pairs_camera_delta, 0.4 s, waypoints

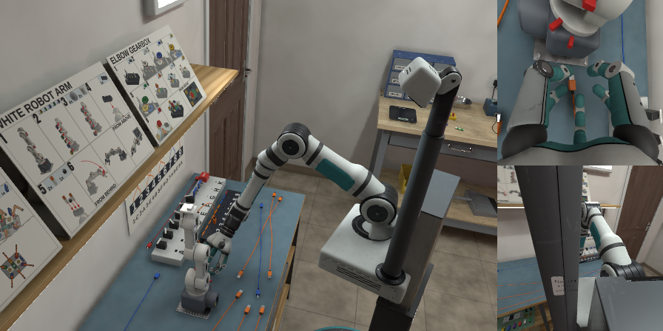R -167 397 1663, -51 85 -8, -57 -27 78, 46, tips 0 -31 147, 30 -10 147, 18 25 147, -18 25 146, -30 -10 147. Base. Camera 1289, 5 -85 -53

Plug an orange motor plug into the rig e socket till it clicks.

position x=+0 y=+10 z=+5 rotation rx=-0.4 ry=+0.3 rz=+0.2 grip=+1 thumb thumb_x=+0 thumb_y=+0 thumb_z=+0 index index_x=+0 index_y=+0 index_z=+0 middle middle_x=+0 middle_y=+0 middle_z=+0 ring ring_x=+0 ring_y=+0 ring_z=+0 little little_x=-1 little_y=+0 little_z=+0 | base forward=+0 left=+0 turn_left=+0.0
